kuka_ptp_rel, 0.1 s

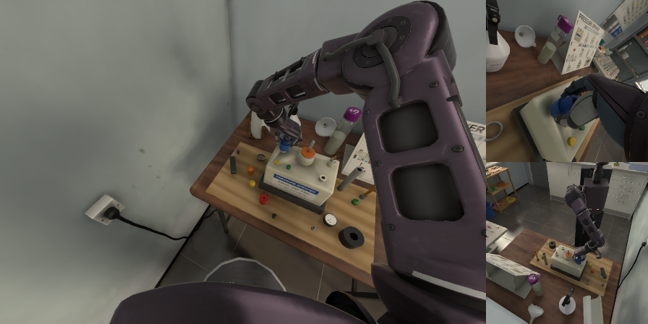R joints 116 0 -143 81 109 -80 147, 531 -86 194, 0 0 -100, 10 -99 0, 30, tips 13 18 105, 21 60 106, 5 60 106, -9 35 47, -18 35 43. Torso joints 649. Base. Camera 125 8 612, 59 8 -80, 12 -99 0

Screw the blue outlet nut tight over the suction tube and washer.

PTP_REL {A1 0.76, A2 0.68, A3 0.04, A4 2.55, A5 -2.68, A6 1.96, A7 -1.78}
GRIP(36.3)
SET_thumb({thumb_x 0.0, thumb_y -1.1, thumb_z 0.0})
SET_index({index_x -0.3, index_y 1.4, index_z 0.0})
SET_middle({middle_x 0.0, middle_y 1.4, middle_z 0.0})
